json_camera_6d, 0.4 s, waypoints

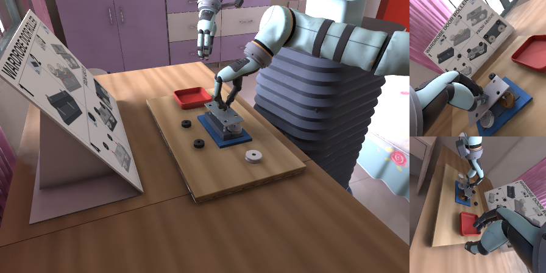R 7 -239 831, 0 83 56, -32 53 -78, 33, tips 12 16 104, 20 62 105, 6 62 105. L 48 -73 668, -9 85 52, 93 -11 35, 0, tips 13 -35 103, 20 -45 105, 5 -44 105. Base. Camera 392, 0 -83 -55
{"right": {"position": [0.007, -0.239, 0.831], "rotation": [0.946, 0.180, -0.268, -0.323, 0.529, -0.785], "gripper": 0.033, "thumb": [0.012, 0.016, 0.104], "index": [0.020, 0.062, 0.105], "middle": [0.006, 0.062, 0.105]}, "left": {"position": [0.048, -0.073, 0.668], "rotation": [-0.355, -0.518, 0.778, 0.930, -0.113, 0.349], "gripper": 0.000, "thumb": [0.013, -0.035, 0.103], "index": [0.020, -0.045, 0.105], "middle": [0.005, -0.044, 0.105]}, "base": [0.000, 0.000, 0.000]}

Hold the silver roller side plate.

{"right": {"position": [0.007, -0.239, 0.831], "rotation": [0.946, 0.180, -0.268, -0.323, 0.529, -0.785], "gripper": 0.043, "thumb": [0.012, 0.011, 0.104], "index": [0.020, 0.067, 0.105], "middle": [0.006, 0.067, 0.105]}, "left": {"position": [0.049, -0.085, 0.658], "rotation": [-0.356, -0.517, 0.779, 0.930, -0.114, 0.349], "gripper": 0.000, "thumb": [0.021, -0.076, 0.069], "index": [0.014, -0.020, 0.089], "middle": [0.003, -0.021, 0.087]}, "base": [0.000, 0.000, 0.000]}
